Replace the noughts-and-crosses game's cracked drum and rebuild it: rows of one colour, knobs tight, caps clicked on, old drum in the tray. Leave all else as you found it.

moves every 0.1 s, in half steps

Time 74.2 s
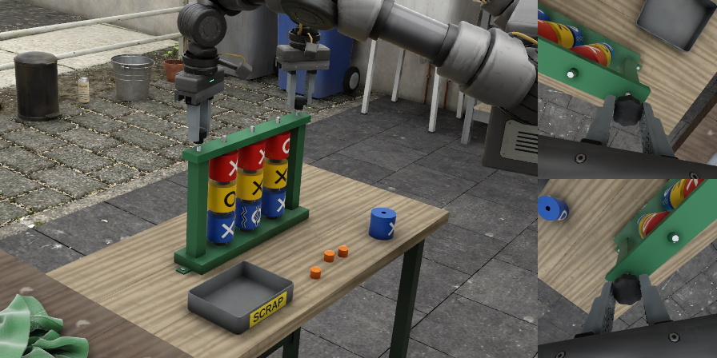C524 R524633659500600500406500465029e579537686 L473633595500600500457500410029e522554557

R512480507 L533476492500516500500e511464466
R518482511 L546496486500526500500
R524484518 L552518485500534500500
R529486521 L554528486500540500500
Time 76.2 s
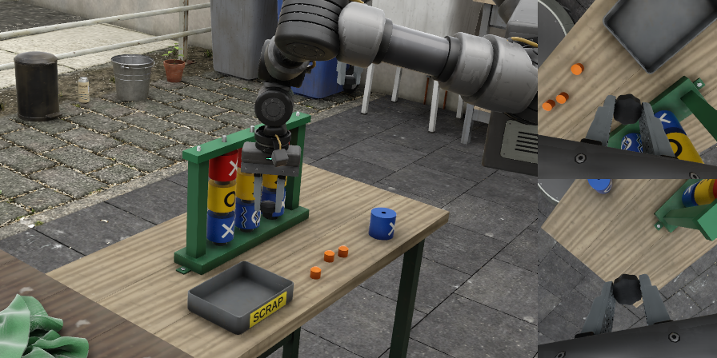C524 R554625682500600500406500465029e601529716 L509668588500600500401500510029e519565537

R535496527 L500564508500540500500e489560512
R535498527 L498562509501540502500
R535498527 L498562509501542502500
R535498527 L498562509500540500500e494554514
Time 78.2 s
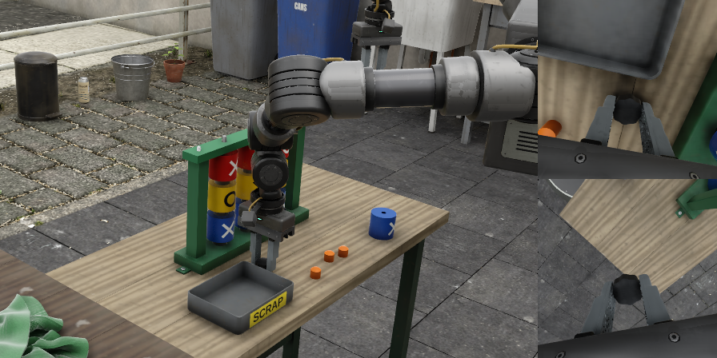C524 R569624693500600500406500465029e614530729 L509701591500600500421500561029e517593543

L500510500500500500500
hold
hold
L498502501
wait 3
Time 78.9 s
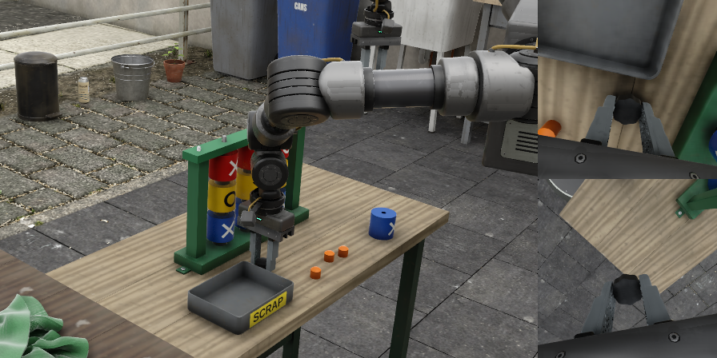C524 R568625693500600500406500465029e614530729 L508701591500600500421500562029e517593543

hold
L500500500
hold
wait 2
L500500500500500500521
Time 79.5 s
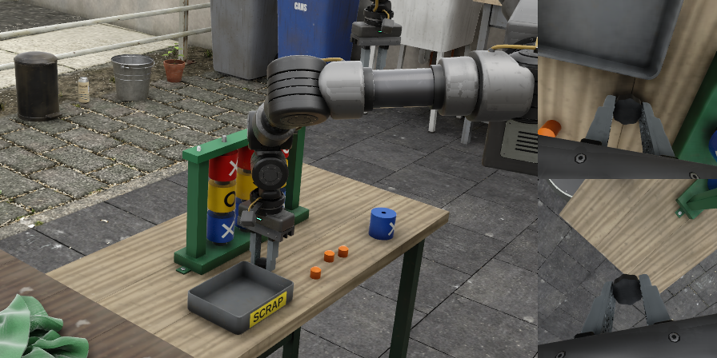C524 R568625693500600500406500465029e614530729 L508701591500600500421500562029e517593543

hold
hold
hold
L500498500
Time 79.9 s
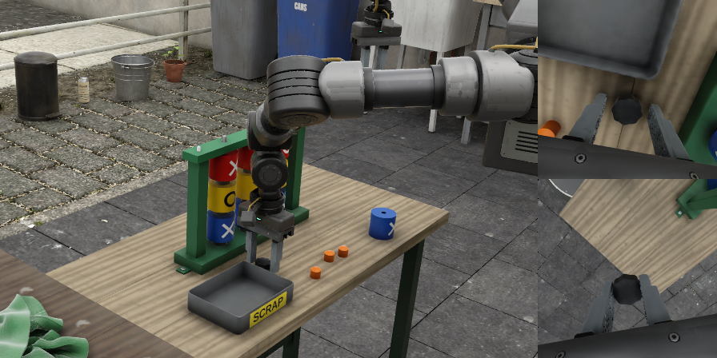C524 R568625693500600500406500465029e614530729 L508701591500600500421500562050e517593543

L502490499
L502476501
L502446501
L501418504
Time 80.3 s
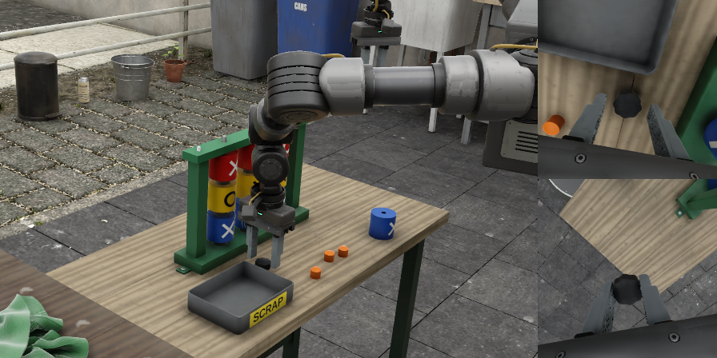C524 R568625693500600500406500465029e614530729 L509696591500600500421500562050e516590542

L503396510
L505388515500500500500e503422495
L506382521e506418505
L507384525500500500512e509420508
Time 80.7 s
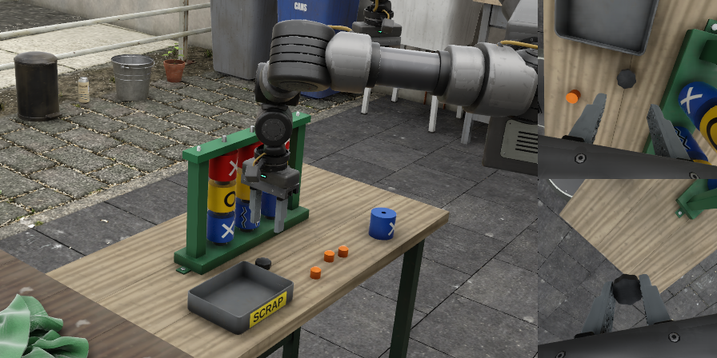C524 R568625693500600500406500465029e614530729 L509676593500600500421500561050e517576541

L507384529e512422511
L507388529
L503388537
L499390544
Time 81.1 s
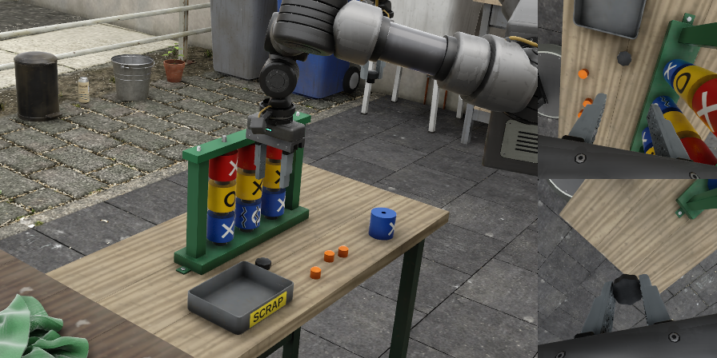C524 R568625693500600500406500465029e614530729 L510654599500600501421499562050e519561543

L490398557e529418554
L481406568e531422570
L468424582e532442586
L460444591
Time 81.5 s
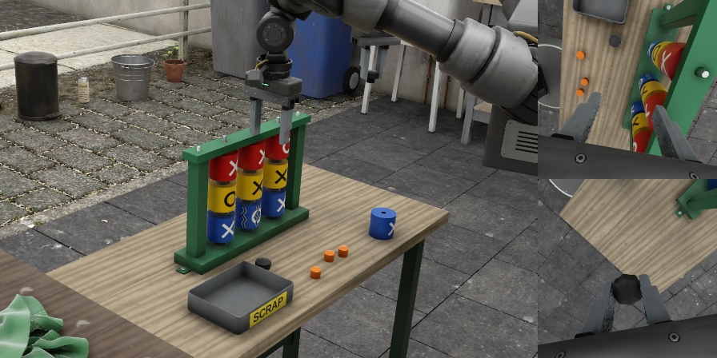C524 R568624693500600500406500465029e614530729 L507635611500600500421500562062e524548555

L457478588
L461506574
L473538550
L485556525
